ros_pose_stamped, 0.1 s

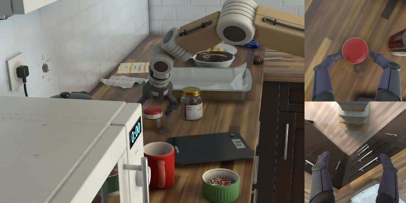R 283 26 136, 0 0 -100, 0 100 0, 126, tips 0 -74 146, 0 74 147. L 538 549 44, 45 -12 -89, -26 -97 0, 75, tips 0 46 146, 0 -45 147. Camera -722 1305 639, 80 -48 -35, -52 -85 -4
right_pose: {position: {x: 0.2833, y: 0.0262, z: 0.1355}, orientation: {x: 0.000, y: -1.000, z: 0.001, w: 0.001}}
right_gripper: {position: 0.1261}
right_thumb: {thumb_x: 0.0000, thumb_y: -0.0744, thumb_z: 0.1461}
right_index: {index_x: 0.0000, index_y: 0.0736, index_z: 0.1467}
left_pose: {position: {x: 0.5376, y: 0.5486, z: 0.0445}, orientation: {x: 0.962, y: -0.128, z: 0.237, w: 0.031}}
left_gripper: {position: 0.0747}
left_thumb: {thumb_x: 0.0000, thumb_y: 0.0460, thumb_z: 0.1461}
left_index: {index_x: 0.0000, index_y: -0.0453, index_z: 0.1469}

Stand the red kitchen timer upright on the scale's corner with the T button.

right_pose: {position: {x: 0.2831, y: 0.0261, z: 0.1355}, orientation: {x: 0.000, y: -1.000, z: 0.000, w: 0.001}}
left_pose: {position: {x: 0.5417, y: 0.5473, z: 0.0292}, orientation: {x: 0.962, y: -0.128, z: 0.239, w: 0.031}}
left_gripper: {position: 0.0675}
left_thumb: {thumb_x: 0.0000, thumb_y: 0.0430, thumb_z: 0.1461}
left_index: {index_x: 0.0000, index_y: -0.0373, index_z: 0.1459}
